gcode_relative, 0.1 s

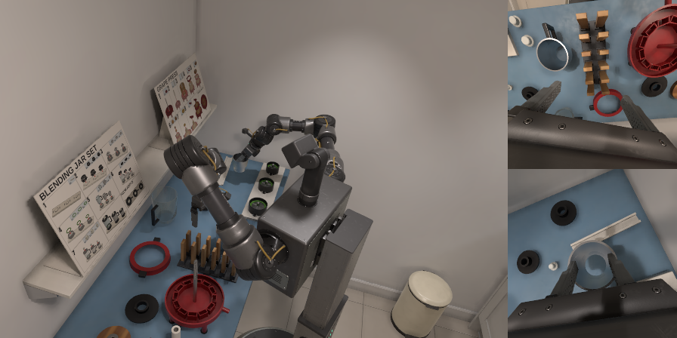R 610 -458 160, 52 9 -85, 18 -98 0, 56. L 411 80 271, 0 0 -100, 0 100 0, 110. Base. Camera -281 976 1364, 39 -70 -60, -83 -55 10

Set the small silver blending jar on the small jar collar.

T1 G91 G1 X-13.4 Y-24.0 Z2.2 A-0.2 B-0.1 C-0.7 S60.8
